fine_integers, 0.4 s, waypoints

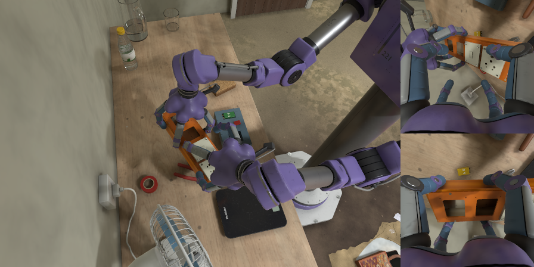R 750 -176 170, 13 3 -99, 57 82 10, 127, tips 0 -78 179, 69 -9 179, -7 69 179, -68 9 178. L 727 -20 251, 17 -72 -67, -75 35 -57, 120, tips 0 70 179, 70 0 178, 0 -70 178, -71 0 179. Camera 883 283 947, -20 -46 -86, -92 39 0
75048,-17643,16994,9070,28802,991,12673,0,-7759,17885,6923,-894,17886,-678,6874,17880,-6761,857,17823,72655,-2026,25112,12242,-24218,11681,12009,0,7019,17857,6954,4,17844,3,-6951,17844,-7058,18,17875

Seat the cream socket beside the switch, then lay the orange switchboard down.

75088,-17584,17101,9093,28850,1154,11116,-200,-5955,17783,3978,1889,17171,1956,4172,17175,-4079,-1951,17221,76642,-1300,24410,12252,-24203,11679,12048,0,7055,17836,6905,4,17841,2,-6906,17841,-7065,-10,17873
